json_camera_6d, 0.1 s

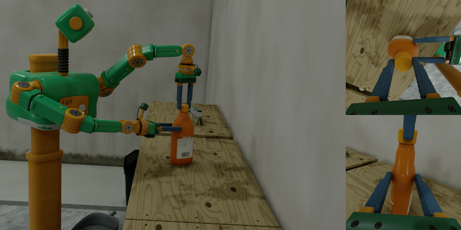R 6 50 1778, 82 2 57, 56 21 -80, 51. L 45 -37 1782, -6 97 21, -80 8 -59, 39. Camera 1446, 6 -97 -22
{"right": {"position": [0.006, 0.050, 1.778], "rotation": [0.139, -0.977, -0.159, 0.556, 0.210, -0.804], "gripper": 0.051}, "left": {"position": [0.045, -0.037, 1.782], "rotation": [0.594, 0.207, -0.777, -0.802, 0.082, -0.592], "gripper": 0.039}}

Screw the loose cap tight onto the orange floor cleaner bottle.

{"right": {"position": [0.008, 0.050, 1.781], "rotation": [0.139, -0.977, -0.160, 0.558, 0.211, -0.803], "gripper": 0.048}, "left": {"position": [0.043, -0.031, 1.783], "rotation": [0.536, 0.219, -0.815, -0.841, 0.058, -0.537], "gripper": 0.029}}
